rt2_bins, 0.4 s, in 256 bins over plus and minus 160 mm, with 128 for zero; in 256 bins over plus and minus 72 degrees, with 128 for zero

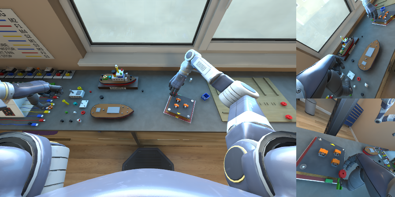R 517 -187 61, 0 0 -100, -75 66 0, 34, tips 15 23 125, 24 72 126, 6 72 125, -10 40 66, -21 39 59. L 344 420 232, 0 -1 -100, -88 48 0, 21, tips 17 -22 107, 17 -72 108, 6 -43 74, -10 -40 66, -21 -39 60. Base. Head 0 57. Camera 103 1 632, 54 0 -84, 0 -100 0

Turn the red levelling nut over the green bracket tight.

0 128 127 123 127 128 127 197 128 133 128 128 123 128 128 125 128 128 128 128 128 128 128 128 128 128 128 128 128 200 128 128 128 128 128 128 128 128 128 128 128 128 128 128 128 128 128 128 128 128
